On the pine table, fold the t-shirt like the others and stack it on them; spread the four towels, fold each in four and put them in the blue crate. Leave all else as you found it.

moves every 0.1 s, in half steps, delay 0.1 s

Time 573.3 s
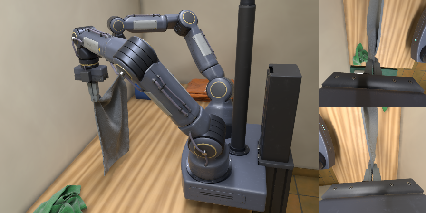C525 R452606548500600500404500529003e526554576 L435606489500600500596500471003e483552427

hold
hold
hold
hold
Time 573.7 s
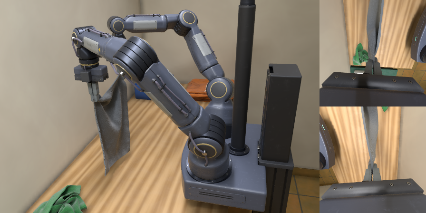C525 R452606548500600500404500529003e526554576 L435606489500600500596500471003e483552427

hold
hold
hold
hold
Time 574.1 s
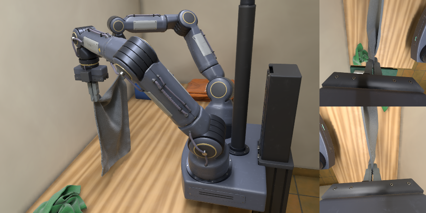C525 R452606548500600500404500529003e526554576 L435606489500600500596500471003e483552427

hold
hold
hold
hold
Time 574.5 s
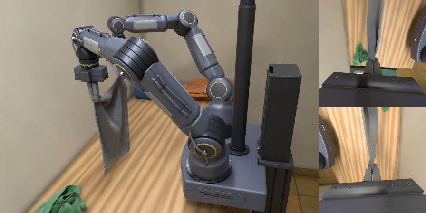C525 R452606548500600500404500529003e526554576 L435606489500600500596500471003e483552427

hold
hold
hold
hold
hold
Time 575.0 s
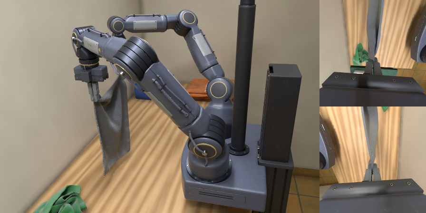C525 R452606548500600500404500529003e526554576 L435606489500600500596500471003e483552427

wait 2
B500498500
B500492500
L503498499 B500483501
B500474502
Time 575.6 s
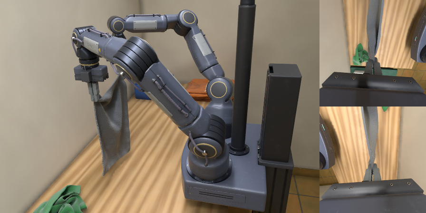C525 R453606549500600500404500529003e527554578 L435606490500600500596500471003e484552430

B500465502
B500459502
R504498500500498500500 B500452502
B500446502
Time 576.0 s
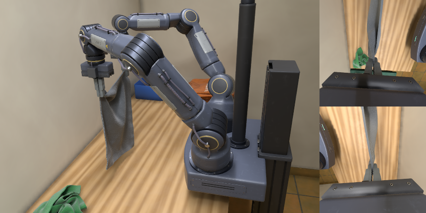C525 R457606563500600500404500529003e531554594 L439606504500600500596500472003e489552445

B500440503
R502500504 B500436503
B499433503
B499429503
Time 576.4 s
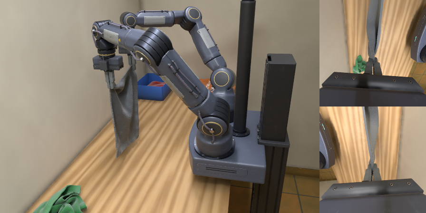C525 R463606586500600500404500527003e537554619 L446606527500600500596500473003e496552469

B500427504
B500425504
B500423504
B500425503
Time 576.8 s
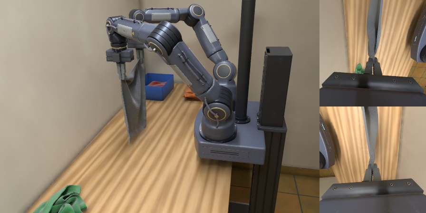C525 R471606614500600500404500526003e545554648 L455606555500600500596500474003e505552498

B500426503
B500428503
B500433503
R502498497 B500437503
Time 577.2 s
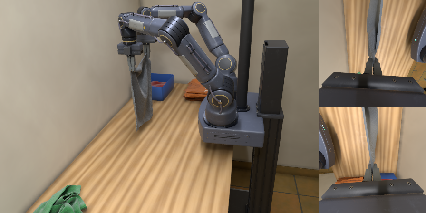C525 R479606643500600500403500525003e552554676 L463606584500600500597500475003e514552526

B500442503
B500446503
B500452502
B500459502
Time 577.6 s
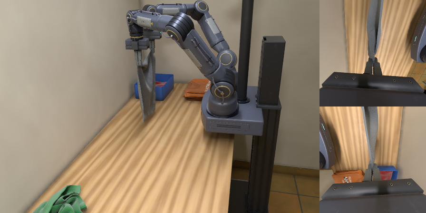C525 R484606665500600500403500525003e557554698 L469606605500600500597500475003e520552547

B500467502
B500475501
B499483500
B500491500
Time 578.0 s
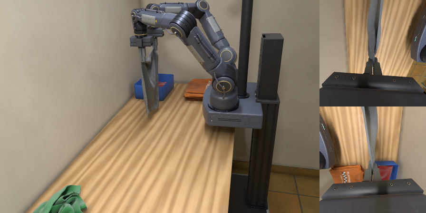C525 R487606677500600500403500524003e559554708 L472606617500600500597500476003e523552558

hold
hold
hold
hold
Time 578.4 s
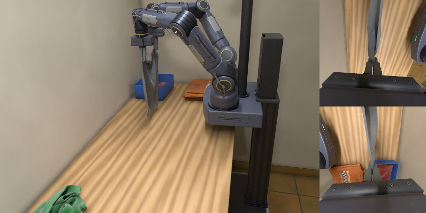C525 R487606678500600500403500524003e559554709 L472606618500600500597500476003e523552558

hold
hold
hold
hold
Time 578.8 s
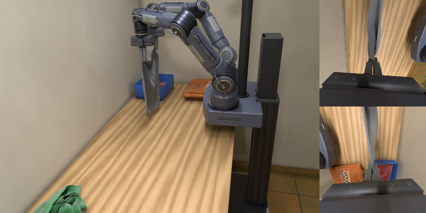C525 R487606678500600500403500524003e559554709 L472606618500600500597500476003e523552558

hold
hold
hold
hold
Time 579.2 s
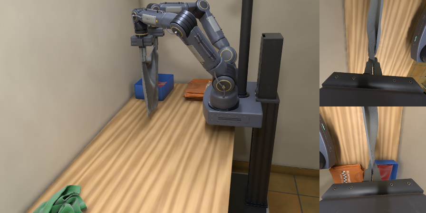C525 R487606678500600500403500524003e559554709 L472606618500600500597500476003e523552558

hold
hold
hold
hold
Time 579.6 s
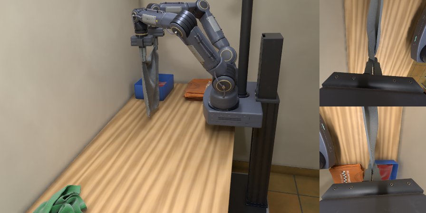C525 R487606678500600500403500524003e559554709 L472606618500600500597500476003e523552558

hold
hold
hold
hold
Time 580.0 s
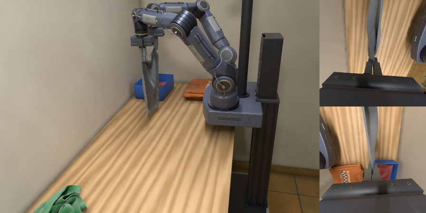C525 R487606678500600500403500524003e559554709 L472606618500600500597500476003e523552558

hold
hold
hold
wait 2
R489496498501500503500 L488502497501500503500
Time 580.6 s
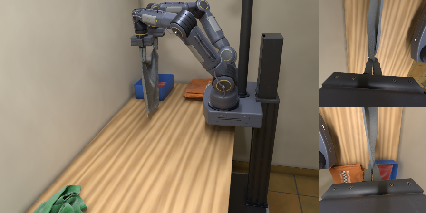C525 R487606678500600500403500524003e559554709 L472606618500600500597500476003e523552558

R474492495502500508500 L472506496502502508500
R459490493504502512500 L454510494504502512500
R448490493505502515500 L442514494504502517500
R438492493504502519500 L431516493504502519500
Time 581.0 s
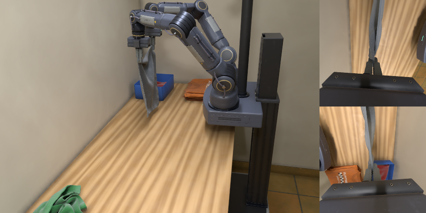C525 R479605677493600502404493525003e555555707 L464608617492600502596508475003e521554558

R431492496505502522500 L424518496505504522500
R427492503506502523500 L422518502506504523500
R426496507506502523500 L424520508506502523500
R428498513506502523500 L423518512505502522500
